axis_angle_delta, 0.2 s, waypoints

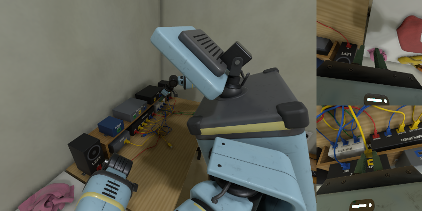R 599 -476 160, 50 0 -87, -1 100 -1, 19. L 470 284 140, 50 0 -87, 0 100 0, 28. Base. Camera 111 492 706, 41 -77 -48, -89 -46 -1

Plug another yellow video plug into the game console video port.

right position: 0.6 0.0 0.1; gripper: 0.0
left position: 0.0 0.0 0.0
base: 0.0 0.0 0.0
